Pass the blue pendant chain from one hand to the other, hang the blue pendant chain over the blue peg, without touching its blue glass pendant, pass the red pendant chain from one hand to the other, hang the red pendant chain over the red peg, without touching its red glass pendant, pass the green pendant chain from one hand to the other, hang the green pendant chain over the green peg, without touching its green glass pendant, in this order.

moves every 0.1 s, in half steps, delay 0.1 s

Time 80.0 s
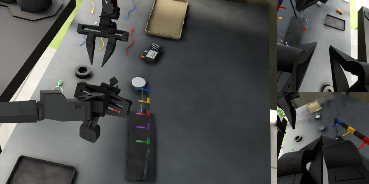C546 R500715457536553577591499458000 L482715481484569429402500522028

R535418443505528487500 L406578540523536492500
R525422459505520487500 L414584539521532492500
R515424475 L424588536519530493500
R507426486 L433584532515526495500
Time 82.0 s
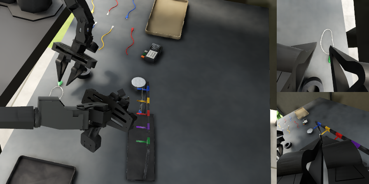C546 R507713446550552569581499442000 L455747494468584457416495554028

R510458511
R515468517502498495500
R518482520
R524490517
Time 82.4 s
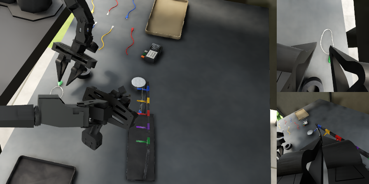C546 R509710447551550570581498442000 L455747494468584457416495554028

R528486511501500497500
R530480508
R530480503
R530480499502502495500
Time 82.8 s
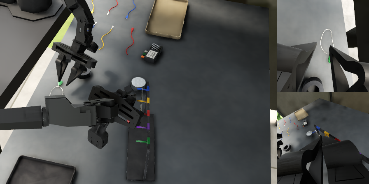C546 R512712448550551570581499442000 L455747494468584457416495554028

R529486495 L498496496
R528490493
R523498493
R520504495
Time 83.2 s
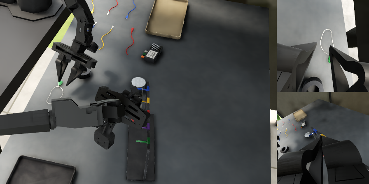C546 R516713448551551569581499441000 L455747494468584457416495554028

R514512496
R509516496
R505514496501500497500
R502514495
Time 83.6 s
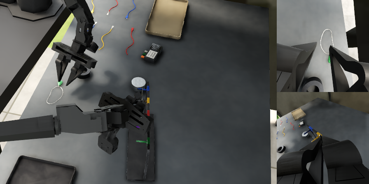C546 R519717448551551569581498441000 L455747494468584457416495554028

R502510495
R503500496502502499500
hold
hold
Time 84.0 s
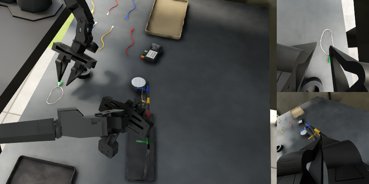C546 R518721447551552569581499442000 L455747494468584457416495554028

hold
hold
hold
hold
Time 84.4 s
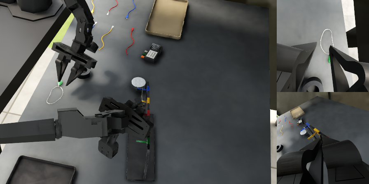C546 R519721447551552569581499441000 L455747494468584457416495554028

hold
hold
hold
hold
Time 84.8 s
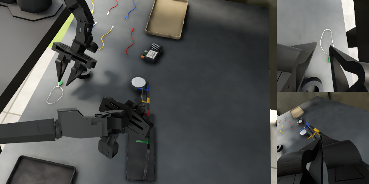C546 R519721447551552569581499441000 L455747494468584457416495554028

hold
hold
hold
hold
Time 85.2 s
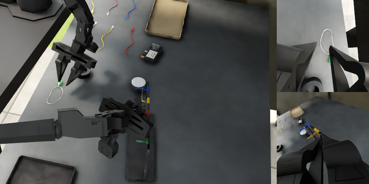C546 R519721447551552569581499441000 L455747494468584457416495554028

hold
hold
R502484499
hold
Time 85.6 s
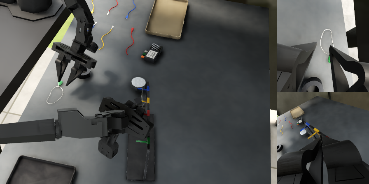C546 R519721447551552569581499441000 L455747494468584457416495554028

hold
hold
hold
hold
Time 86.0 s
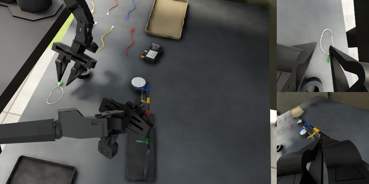C546 R518721447551552569581499441000 L455747494468584457416495554028

hold
hold
hold
hold
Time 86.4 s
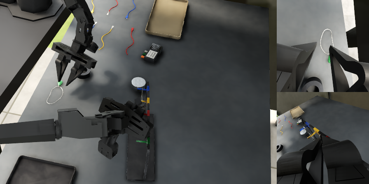C546 R518722447551552569581499441000 L455747494468584457416495554028

hold
hold
hold
hold
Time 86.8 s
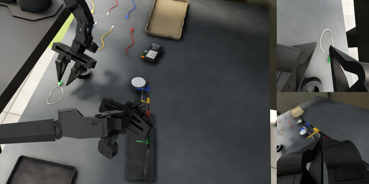C546 R518722447551552569581499441000 L455747494468584457416495554028

hold
hold
hold
hold
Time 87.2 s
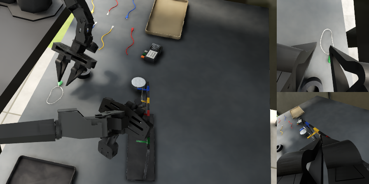C546 R518722447551552569581499441000 L455747494468584457416495554028

hold
hold
hold
hold
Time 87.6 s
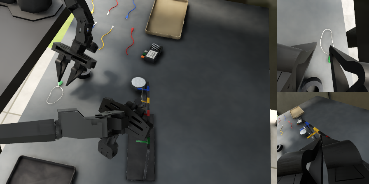C546 R518722447551552569581499441000 L455747494468584457416495554028

R503456501503500492500
hold
hold
hold
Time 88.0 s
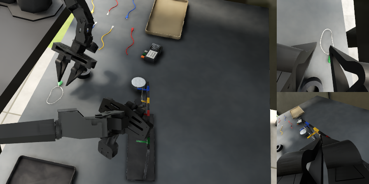C546 R518722447551552569581499441000 L455747494468584457416495554028

hold
hold
hold
hold
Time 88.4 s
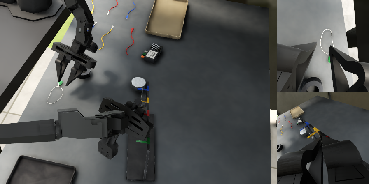C546 R518722447551552569581499441000 L455747494468584457416495554028

L500494496
R503456501503500492510
hold
hold
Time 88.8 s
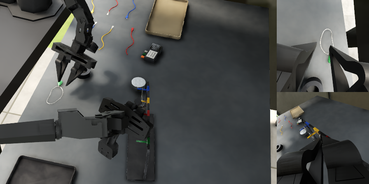C546 R518722447551552569581499441009 L455747494468584457416495554028

hold
R503458501504500494503 L501494493497500499497
L501492488
L499492479495500498494
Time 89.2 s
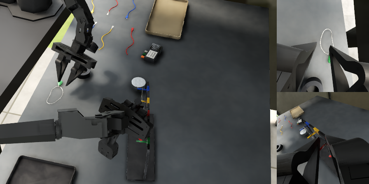C546 R518722447551552569581499442013 L455747494468584457416495554026

L493496461
R503460501 L485504445494498496495
R504466500503502496500 L477516433
R504456500504502494504 L472524431
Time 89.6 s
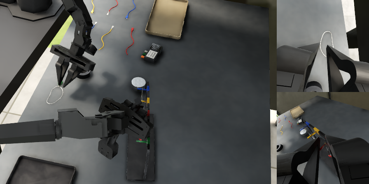C546 R518722447550552569581499442013 L454748491468584457416495554015

R502430504503500492500 L471528439495500498500
R490408502503500488519 L477524451
R469388495 L487518464
R439378487504500485511 L493514477
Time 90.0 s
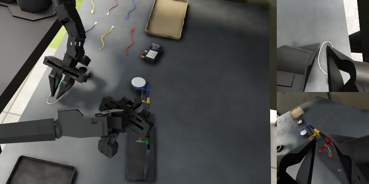C546 R518721447551552569581499441033 L449754483468584456416496554015

R408374479506500484500 L498512486
R392392474 L498510492497502499500
R397412474 L497506495
R420426476505502491500 L498502496
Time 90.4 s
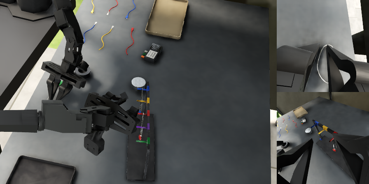C546 R507715445551551569582498442044 L448758482468584456416497554015

R450432484
hold
hold
hold
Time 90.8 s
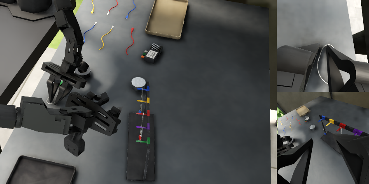C546 R497713443550551570582499442044 L448758482468584456416497554015

L498502496
L498504496
hold
L498506496
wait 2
L498506496500500500497
hold
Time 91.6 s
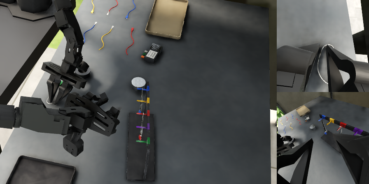C546 R497713443550552570581499442044 L448758482468584455416497554015

L496506497500500500497
hold
L495506498500500500497
hold
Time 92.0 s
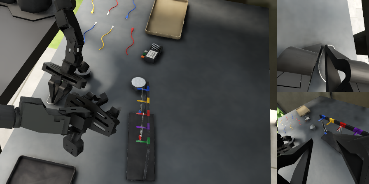C546 R497713443550552569581499442044 L449758481469584455416497554008

L493506499500502500497
hold
hold
hold
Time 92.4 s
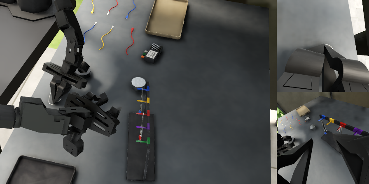C546 R497713443550552569581499442044 L449758481469583454416498554000

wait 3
L494494501
R499436498 L495480504500500500500
R498436501 L497462508497500499500
R494436505503500488500 L501442511495500498500
R486436513503496488500 L502424514491500500500
R474438524504494489500 L507406519487498500500
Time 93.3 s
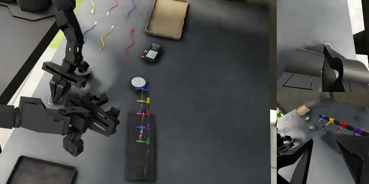C546 R497713443550552569581499442044 L448758483468584455416497553000

R461440534504490489500 L509394524485496501500
R448442545502486490500 L509386533481496502500
R434444556502484490500 L508382540479494503500
R422446564503480492500 L511380546478494504500
